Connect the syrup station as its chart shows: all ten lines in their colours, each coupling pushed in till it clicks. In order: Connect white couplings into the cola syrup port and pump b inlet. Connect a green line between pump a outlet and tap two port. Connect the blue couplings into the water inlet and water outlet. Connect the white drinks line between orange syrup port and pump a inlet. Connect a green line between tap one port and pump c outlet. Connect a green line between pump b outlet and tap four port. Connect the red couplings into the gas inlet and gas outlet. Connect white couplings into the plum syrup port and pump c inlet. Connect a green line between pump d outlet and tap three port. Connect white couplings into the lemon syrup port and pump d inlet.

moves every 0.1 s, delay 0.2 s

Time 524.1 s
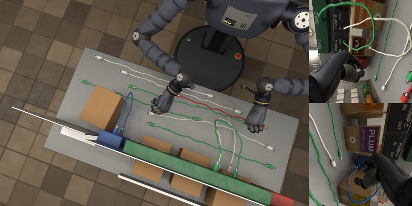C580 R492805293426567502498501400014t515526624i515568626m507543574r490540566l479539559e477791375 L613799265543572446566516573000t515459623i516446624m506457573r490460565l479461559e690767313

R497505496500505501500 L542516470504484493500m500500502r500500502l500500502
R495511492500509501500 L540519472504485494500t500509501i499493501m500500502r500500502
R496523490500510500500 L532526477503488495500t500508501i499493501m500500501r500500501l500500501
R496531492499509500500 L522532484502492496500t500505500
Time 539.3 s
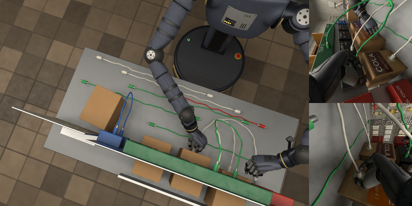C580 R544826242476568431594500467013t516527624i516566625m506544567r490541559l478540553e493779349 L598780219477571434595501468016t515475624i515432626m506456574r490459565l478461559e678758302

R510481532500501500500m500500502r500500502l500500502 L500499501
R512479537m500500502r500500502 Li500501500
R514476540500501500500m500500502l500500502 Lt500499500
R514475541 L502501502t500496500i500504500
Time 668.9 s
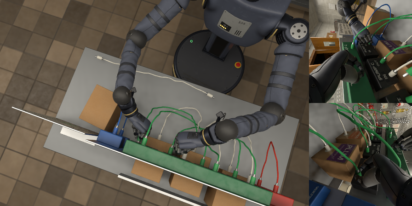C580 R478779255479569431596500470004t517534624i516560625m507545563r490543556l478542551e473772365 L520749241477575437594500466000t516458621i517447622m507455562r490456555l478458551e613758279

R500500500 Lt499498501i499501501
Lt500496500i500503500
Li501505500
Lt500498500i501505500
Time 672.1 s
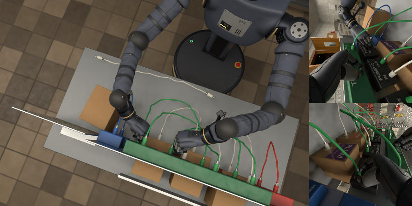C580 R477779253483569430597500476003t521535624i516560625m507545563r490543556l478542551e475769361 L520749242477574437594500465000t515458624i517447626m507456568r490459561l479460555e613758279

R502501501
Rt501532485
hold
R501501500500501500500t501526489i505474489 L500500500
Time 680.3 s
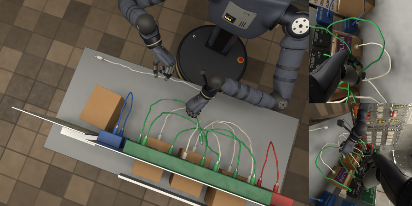C580 R501752316478569431595500469014t516526624i515567625m507543574r490540566l478539559e462769407 L543810286517586453594500535003t516466623i516439624m506456573r490460565l479461559e633785297

L500500500t500500501i500499500r500500501
Lt500501501i500500501
Lt500495499i500504499l500500499
Lt500498501i500499501l501500500
Lt500497500i500503500
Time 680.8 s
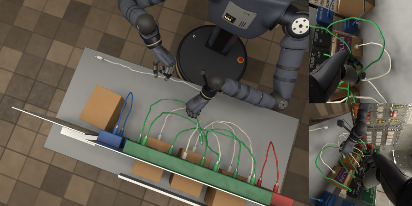C580 R501752316478569431595500469014t516526624i515567625m507543574r490540566l478539559e462769407 L543810286517586453594500534004t515466624i516438625m506456574r490460566l478461560e633785297

Lt500498501i500502501
Lt500496500i500504500
Lt500496500i500504500
Lt500495500i501505500
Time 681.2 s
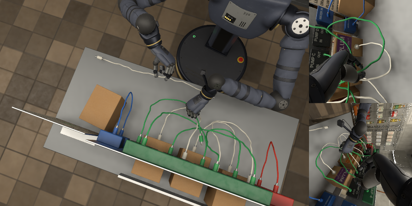C580 R501752316478569431595500469014t516526624i515567625m507543574r490540566l478539559e462769407 L543810286517586453594500534000t515463624i516440626m506456574r490460566l479461560e633785297

Lt500494500i501506500
Lt500493499i501507499
Lt500492499i501509498
Lt500492497
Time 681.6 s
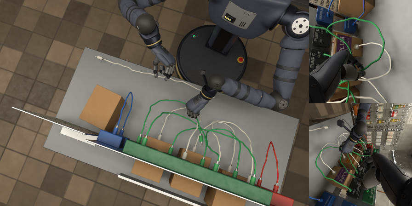C580 R501752316478569431595500469014t516526624i515567625m507543574r490540566l478539559e462769407 L543810286517586453594500534000t515461626i516443627m506456574r490460566l479461560e633785297

Lt501484494i503517494m500500498r500500498l500500498
Lt502473490i505526489m500500497r500500497
Lt502470489i505528488m500500497r500500497l500500497
Lm500500497r500500497
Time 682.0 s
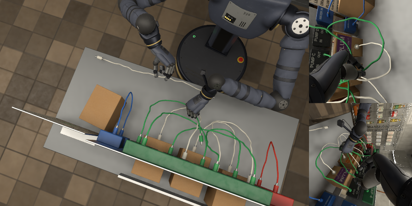C580 R501752316478569431595500469014t516526624i515567625m507543574r490540566l478539559e462769407 L543810286517586453594500534000t515462626i516445627m506456574r490460566l479461560e633785297

Lm500500497r500500497l501499497
Lm500500497r500500497
Lm500500497r500500497l500499498
Lm500500497r500499497l500500498
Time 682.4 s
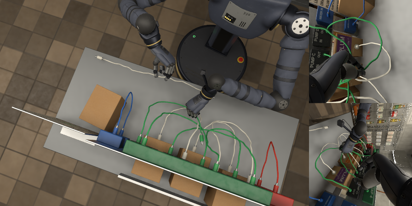C580 R501752316478569431595500469014t516526624i515567625m507543574r490540566l478539559e462769407 L543810286517586453594500534000t515460626i516445626m506456569r490460561l479461556e633785297

Lm500500497l500500498
Lm500500497r500499498l500499498
L500497503m500499498
L499489509m500499498r499499499l500499499
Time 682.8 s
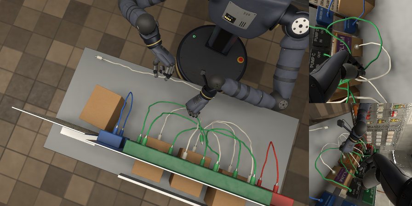C580 R501752316478569431595500469014t516526624i515567625m507543574r490540566l478539559e462769407 L543810286517586453594500534000t515460626i516445626m507456565r491459558l479460553e633785297

L498483515501499500500l500499499
L499481520501498500500r499499499e486494498
L500483523500496500500r500499499
L500487526500494500500r500499499
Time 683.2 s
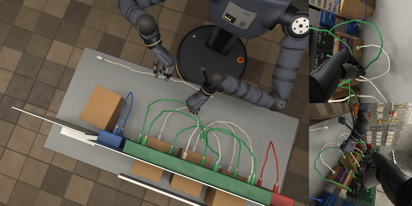C580 R501752316478569431595500469014t516526624i515567625m507543574r490540566l478539559e462769407 L542805290518587454594500535000t515460626i516445626m506455563r490458557l478458551e631785297

L501491529500492499500
L502492530500491499500r500499500
L502492530500490500500e473498506
L500492529500491500500e474476494
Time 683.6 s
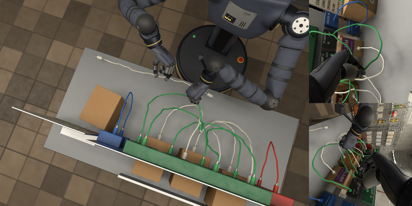C580 R501752316478569431595500469014t516526624i515567625m507543574r490540566l478539559e462769407 L543800302522587456590500544000t515460626i516445626m507455562r490457556l478458551e623784298

L501495522500493500500e480454483
Le490464487
hold
L501499500501500499500
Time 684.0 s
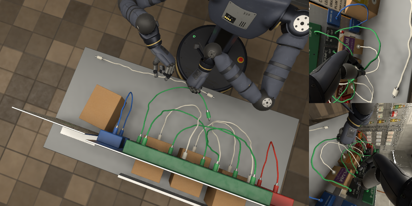C580 R501752317478569431595500469014t516526624i515567625m507543574r490540566l478539559e462769407 L544798313526587458584501554000t515460626i516445626m507455562r490457556l478458551e612775296

hold
hold
hold
hold
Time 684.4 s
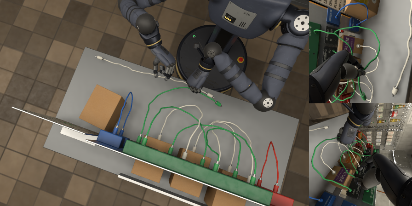C580 R501752316478569431595500469014t516526624i515567625m507543574r490540566l478539559e462769407 L544797313527587458584500554000t515460626i516445626m507455562r490457556l478458551e612772295

hold
L500500500
hold
hold
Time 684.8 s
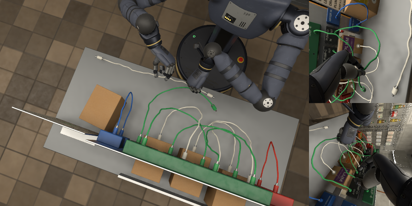C580 R501752316478569431595500469014t516526624i515567625m507543574r490540566l478539559e462769407 L544797313527587459584499554000t515460626i516445626m507455562r490457556l478458551e612772295

hold
hold
hold
L500500500
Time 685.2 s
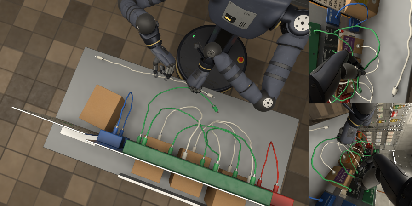C580 R501752316478569431595500469014t516526624i515567625m507543574r490540566l478539559e462769407 L544798313527587459584499554000t515460626i516445626m507455562r490457556l478458551e612772295

hold
hold
hold
hold
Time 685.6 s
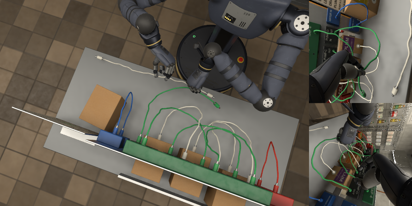C580 R501752316478569431595500469014t516526624i515567625m507543574r490540566l478539559e462769407 L544798313527587459584499554000t515460626i516445626m507455562r490457556l478458551e612772295

hold
hold
hold
hold
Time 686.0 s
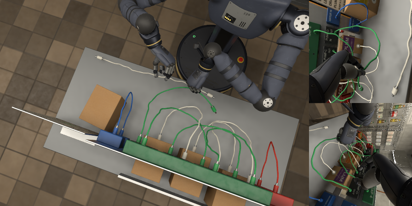C580 R501752316478569431595500469014t516526624i515567625m507543574r490540566l478539559e462769407 L544798313527587459584499554000t515460626i516445626m507455562r490457556l478458551e612772295

hold
hold
hold
hold
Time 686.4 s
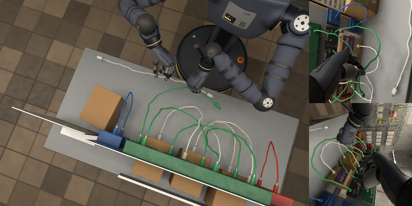C580 R501752316478569431595500469014t516526624i515567625m507543574r490540566l478539559e462769407 L544798313527587459584499554000t515460626i516445626m507455562r490457556l478458551e612772295

hold
hold
hold
hold
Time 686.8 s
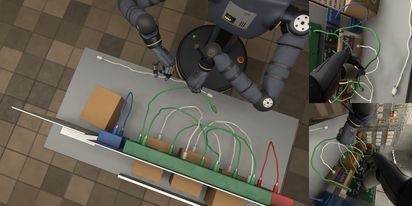C580 R501752316478569431595500469014t516526624i515567625m507543574r490540566l478539559e462769407 L544798313527587459584499554000t515460626i516445626m507455562r490457556l478458551e612772295

hold
hold
hold
hold
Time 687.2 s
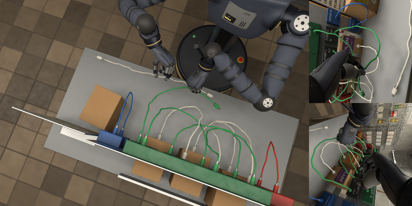C580 R501752316478569431595500469014t516526624i515567625m507543574r490540566l478539559e462769407 L544798313527587459584499554000t515460626i516445626m507455562r490457556l478458551e612772295

hold
hold
hold
hold
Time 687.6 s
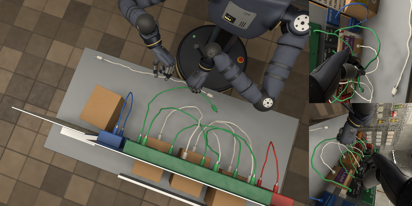C580 R501752316478569431595500469014t516526624i515567625m507543574r490540566l478539559e462769407 L544798313527587459584499554000t515460626i516445626m507455562r490457556l478458551e612772295

hold
hold
L500502500
L502514500500499501500t504465485i507534483e505496497
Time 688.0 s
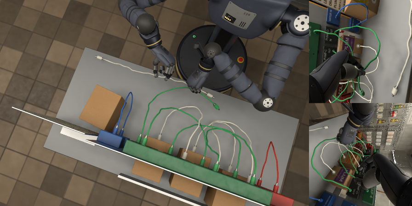C580 R501752316478569431595500469014t516526624i515567625m507543574r490540566l478539559e462769407 L544798313527587459584499554000t515460626i516445626m507455562r490457556l478458551e612772295

L504527500501499501500t503464484i507535482e509499497
L505534500502499501500e512509500
L505537501502498502500e512517503
L504537501502498502500
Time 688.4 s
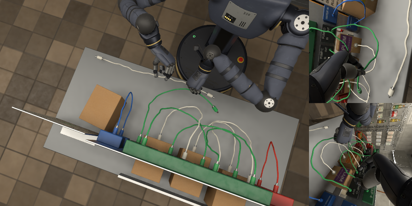C580 R501752317478569431595500469014t516526624i515567625m507543574r490540566l478539559e462768407 L545805313527587460583500555000t515459626i516445627m507455562r490457556l478458551e614771294

L503535501t504464483
L500529502
L498525503
L496522504
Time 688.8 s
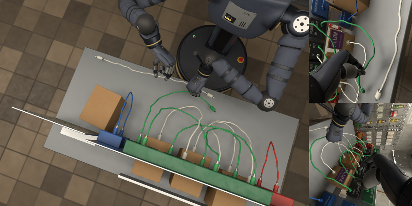C580 R501752316478569431595500469014t516526624i515567625m507543574r490540566l478539559e462769407 L546821313526589462582500557000t515459626i516445627m507455562r490457556l478458551e618779296

L495521504
L495519504e496506505
L497517503t504465484e497505504
L498510502t502476490i504525489m500500503r500501502l500501501e499503502
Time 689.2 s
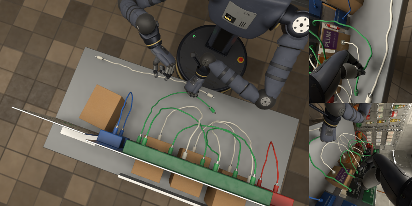C580 R501752316478569431595500469014t516526624i515567625m507543574r490540566l478539559e462769407 L544831315526589462582500557000t515459626i516445627m507455562r490457556l478458551e618784299

Lt501499497i501503497m500501506r500501504l501501503
Lt499515499i498486500m500501510r500503507l501503506
Lt499518499i498484499m500501508r500502507l501502507
L500500500500499500500t499519499i498485499m500501504r500501505
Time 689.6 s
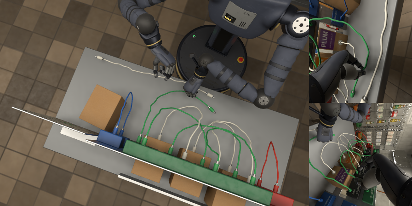C580 R501752316478569431595500469014t516526624i515567625m507543574r490540566l478539559e462769407 L543834315526589462582500557000t516461625i517443626m507456567r490458559l478459553e617785300

Lt500508499i500495499m500500502l500500502
Lt500501500r500500502l500500501
L500497500i500502500r500500501
L501486500
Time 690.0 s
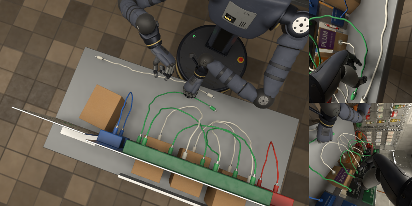C580 R501752316478569431595500469014t516526624i515567625m507543574r490540566l478539559e462769407 L543834315526589463582500557021t515479624i515428625m507457574r490460565l479461559e617785300

L502474499
L503466498
L506465496499499499500t500499500e499484491
L515474489496497496500t500494499i500505499m500500499r500500499l500500499e502484491
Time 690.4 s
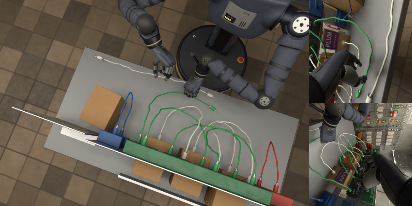C580 R501752316478569431595500469014t516526624i515567625m507543574r490540566l478539559e462769407 L544827315526589463582500557019t515477625i515430625m507457574r490460566l479461559e617783299

L524487481493495493500t500498500i500502500m499500500r500500501l501500500e508488492
L529499477491494492500t500495499i500504499r500500499e511493494
L530506475489493491500t500501500i500500501m500500501r500500501l500500501e512495494
L530509475489493491500t500497500i500503500r500500499l499500500e510492494
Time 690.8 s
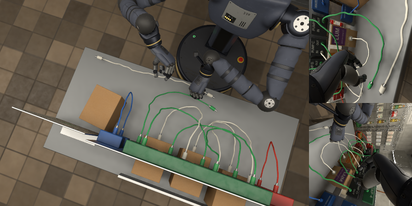C580 R501752317478569431595500469014t516526624i515567625m507543574r490540566l478539559e462769407 L552817309534584458579499561015t515474624i515432625m506457573r490460566l479461559e618777296

L529509476490493491500t500501501i500500501r500500501e505479490
L525508479491494492500e499473490
L520506482493495494500i500499500l501500500e497474492
L511503490496497497500e497485496
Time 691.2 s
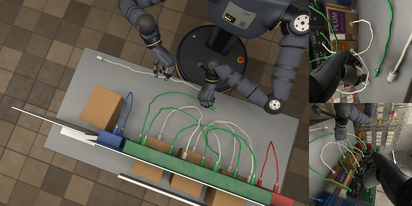C580 R501752316478569431595500469014t516526624i515567625m507543574r490540566l478539559e462769407 L565820298548572450572500569013t515473625i515433626m506457574r490460566l478461559e623772292

hold
hold
Lr500500499
L500502501501499499500
